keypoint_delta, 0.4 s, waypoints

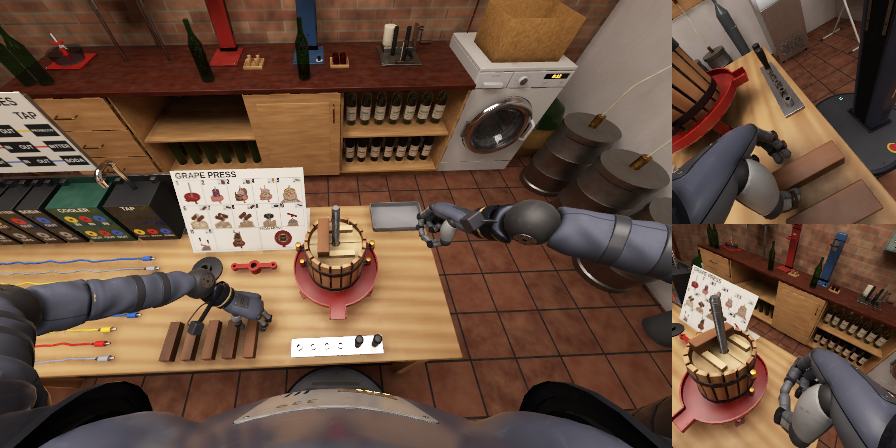R 198 508 315, -38 92 -10, -26 0 97, 0, tips 17 40 106, 19 51 107, 6 44 68, -10 41 61, -21 40 55. L -249 795 187, -9 97 -21, -99 -10 -2, 42, tips 15 -19 124, 24 -75 125, 7 -75 125, -10 -40 66, -22 -39 60. Base. Head 0 55. Camera 831, 0 82 57, 100 0 0

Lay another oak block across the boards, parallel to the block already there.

R500500500501500495499500504t500501499i500498500m500500500r500500500l500500500 L500514500517502500485498499t500492500i500509500m500510500r500500500l501500499 B500500500
